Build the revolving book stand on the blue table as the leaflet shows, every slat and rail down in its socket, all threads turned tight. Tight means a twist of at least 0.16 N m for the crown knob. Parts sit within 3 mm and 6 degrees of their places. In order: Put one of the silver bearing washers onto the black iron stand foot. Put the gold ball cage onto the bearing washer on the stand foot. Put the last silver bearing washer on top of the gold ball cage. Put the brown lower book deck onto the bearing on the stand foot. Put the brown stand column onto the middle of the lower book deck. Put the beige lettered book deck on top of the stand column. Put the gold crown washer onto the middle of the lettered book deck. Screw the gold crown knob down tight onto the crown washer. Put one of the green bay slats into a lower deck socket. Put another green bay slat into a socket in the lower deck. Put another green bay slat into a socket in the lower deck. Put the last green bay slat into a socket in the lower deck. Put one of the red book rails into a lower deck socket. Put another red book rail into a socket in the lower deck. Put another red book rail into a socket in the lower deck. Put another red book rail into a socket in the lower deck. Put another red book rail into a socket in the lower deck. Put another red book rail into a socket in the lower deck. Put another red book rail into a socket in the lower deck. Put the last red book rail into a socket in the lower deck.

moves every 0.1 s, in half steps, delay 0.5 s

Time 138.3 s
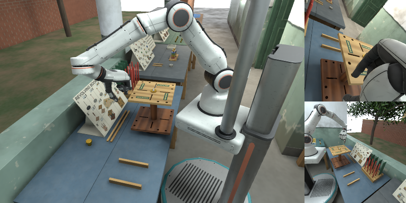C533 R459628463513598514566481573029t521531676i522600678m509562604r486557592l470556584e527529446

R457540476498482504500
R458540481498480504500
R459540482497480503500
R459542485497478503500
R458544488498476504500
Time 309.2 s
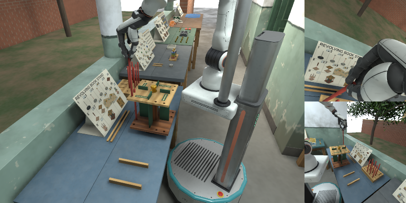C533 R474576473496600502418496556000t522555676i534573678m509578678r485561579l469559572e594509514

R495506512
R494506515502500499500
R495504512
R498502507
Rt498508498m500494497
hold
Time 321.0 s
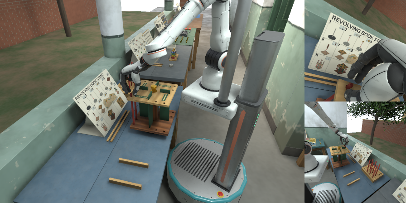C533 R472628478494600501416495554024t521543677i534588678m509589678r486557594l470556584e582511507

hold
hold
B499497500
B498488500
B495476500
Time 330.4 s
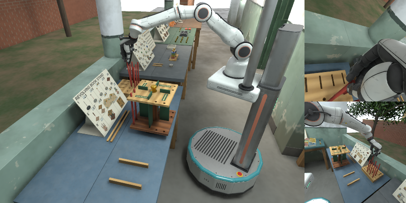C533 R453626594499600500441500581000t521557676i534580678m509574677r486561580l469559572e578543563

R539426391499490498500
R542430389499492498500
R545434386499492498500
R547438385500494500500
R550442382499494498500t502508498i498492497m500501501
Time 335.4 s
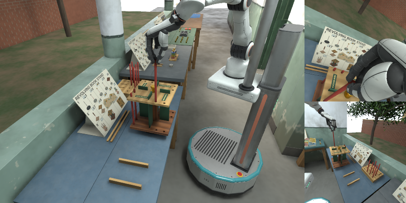C533 R508579463496600500418497556000t521557677i534580678m509574677r486561580l469559572e613523522

R501500502
hold
hold
R501522502
R501550502
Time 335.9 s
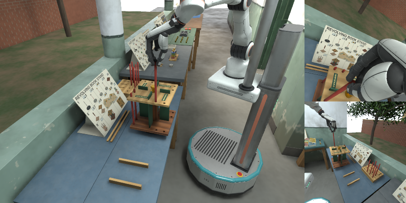C533 R508582463496600500418497556000t521557677i534580678m509574677r486561580l469559572e613523522

R503576503
R501588504500498500500
R501594504t502506498i498492497
R501594504t503507498m501500500
R503594503499500498500t503508497i498491497
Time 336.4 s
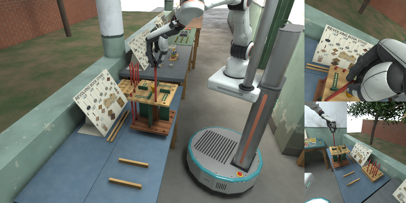C533 R508586463496600500418497556000t521557677i534580678m509574677r486561580l469559572e613523522

R503590503i498492497
R503568503
R503544503
R501518502
hold
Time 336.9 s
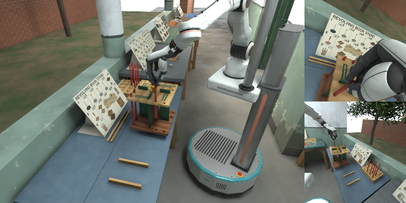C533 R508611463497600500417497556000t522557676i534579678m509574677r486561580l469559572e612524521

hold
hold
R501506502
R503514500500500503500
R503516500
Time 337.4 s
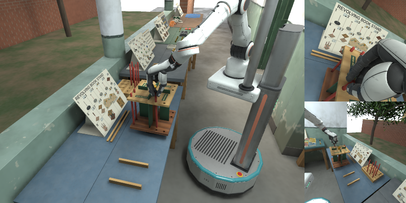C533 R508624463497600500417498556000t522557676i534579678m509574677r486561580l469559572e609527519

R503512500
hold
hold
hold
R503500500
R503500500501500502500
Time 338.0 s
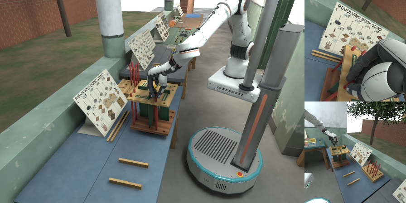C533 R508627463496600500417497556000t522557676i534579678m509574677r486561580l469559572e609527518

R503502500
R503506500
R501510502
R501510502
R501510502
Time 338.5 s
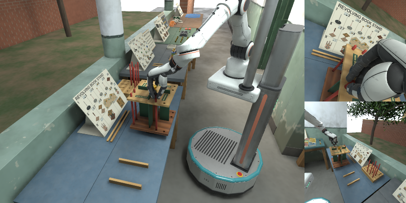C533 R508628463496600500417497556000t522557676i534579678m509574677r486561580l469559572e609528518

R501510502
R501496502
hold
hold
hold
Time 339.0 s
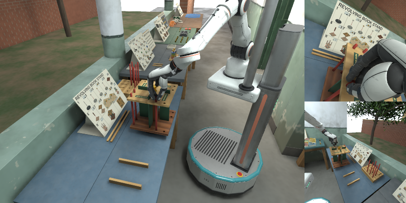C533 R508630463495600501417496556000t522557676i534579678m509574677r486561580l469559572e609528517

hold
hold
R501494504
R500490503
R501488502
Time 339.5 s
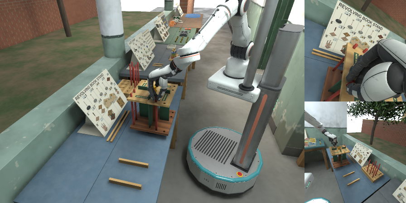C533 R508630463495600501417496556000t522557676i534579678m509574677r486561580l469559572e609528517

R501490502
R501494502
hold
hold
R503498503497500500500
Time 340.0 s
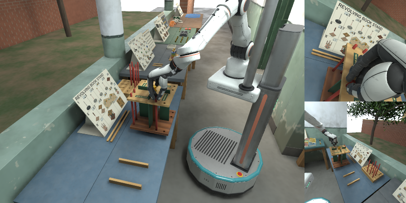C533 R508629463495600501417496556000t522557676i534579678m509574677r486561580l469559572e609528517

R502498506494500500500
hold
hold
hold
Rt502507498
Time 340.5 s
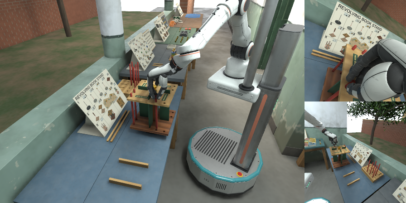C533 R508628463495600501417496556000t522557676i534579678m509574677r486561580l469559572e609528517

R503500500
R503502500501500502500
R501506502
R501510502
R501512502
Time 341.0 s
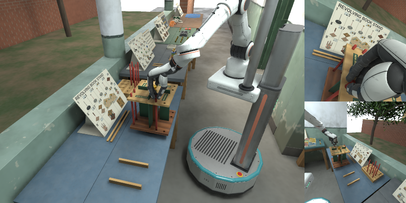C533 R508628463496600498417497556000t522557676i534579678m509574677r486561580l469559572e609527519

R501510502
R501508502
R501508502
R501510502
R501508502
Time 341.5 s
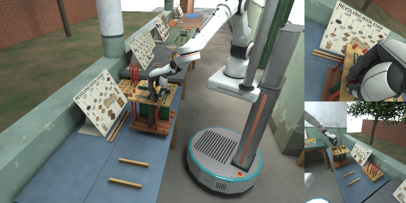C533 R508630463495600499417496556000t522557676i534579678m509574677r486561580l469559572e609528518

R501498502
hold
hold
hold
hold
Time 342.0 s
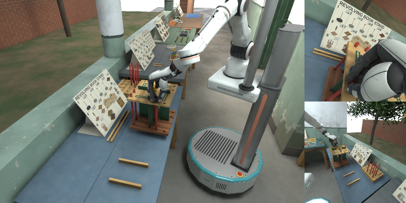C533 R508633463495600499417496556000t522557676i534579678m509574677r486561580l469559572e608528517

hold
Rt500501500i499497499
Rt501498499i499502500l502500500
Rt502498499
Rt503498499i499503500
Rt502496500i499503500
Rt499494501
Rt497493501i500502500
Rt497492501i501502500
Rt497493501
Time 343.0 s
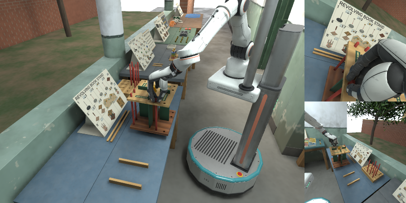C533 R508633463495600499417496556001t523555676i534582678m509574677r486561580l470559572e608528517

Rt498494501i501502500
Rt499497500i501502500
Ri501502500
Ri501502500
Ri500502500
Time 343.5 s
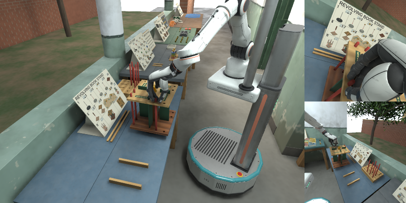C533 R508633463495600499417496556011t522548676i533586678m509574677r486561580l470559572e608528517

R501492502i500502500
R500482500i500502500
R500470500i500502500
R500466500i500502500
R501470502i499503500
R501478502t500501500
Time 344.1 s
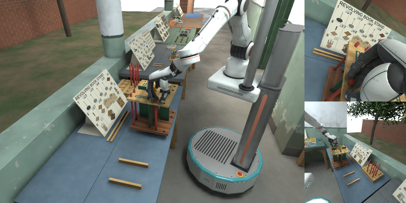C533 R508633463495600499417496556019t520542677i535590678m510574677r486561580l470559572e608528517

R501488502i499503500
Ri499503500
hold
Ri499502500
Rm500503500r500499502l501499502
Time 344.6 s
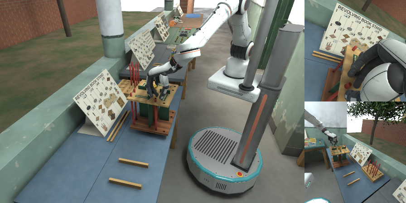C533 R508626463495600499417496556020t520542677i535593678m510574677r486561580l470559572e610527518

Ri500499500m500509500r500498506l500499505
Rt501498500i501501500m499512500r501498505l500496506
Rt501492500i501506500m499512500r501498509l500498507
Rt501487500i501512500m499513500l499500505
Rt500484500i500515500m500514500r499499507l500500504
Rt500483500i500517500m500519501r499500503
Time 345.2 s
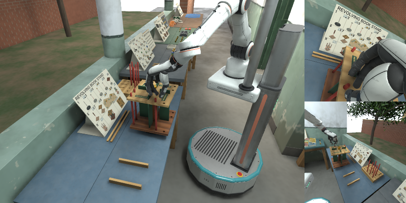C533 R508625463495600499417496556022t520543677i533597678m510575677r486561580l470559573e610527519

Rt500482500i500517500m500522501r499500502l501500502
Rt500482500i500518500m500521501r500500501l501500502
Rt500483500i500516500m500521500
Rt500483500i500515500m500519500l501499501
Rt500483500i500516499m500519500
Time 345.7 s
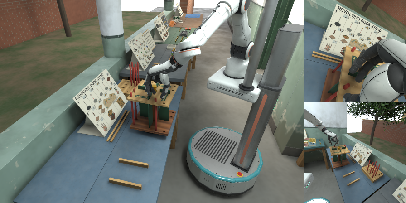C533 R508625463495600499417496556049t521531677i534608679m509594677r487557591l469557582e610527519

Rt500485500i500512499m500518500
Rt501489499m500516499
Rt500492498i500502499
hold
Rm500501500
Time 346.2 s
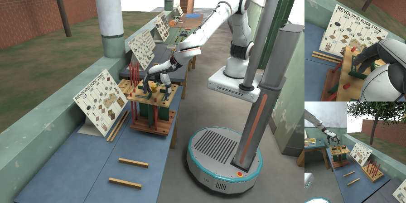C533 R508625463495600499417496556107t521504677i534636679m509628678r486557594l470556584e610527519

Rt500499500
hold
hold
hold
R494490524t500507501i500501499m500497500
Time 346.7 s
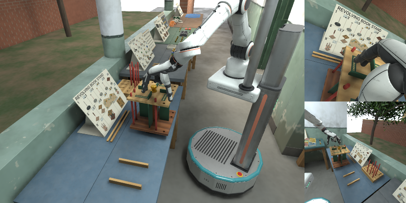C533 R508625463495600499417496556136t521485675i534644678m509649678r486557594l470555584e610527519

R487480550t500511501i500495499m500491500
R478466582t500513501i500493499m500488500
R471462605t500513500m500487500
R466468621t500512500i500493499m500488500
R462482626502500499500t500512500i500489500m500488500
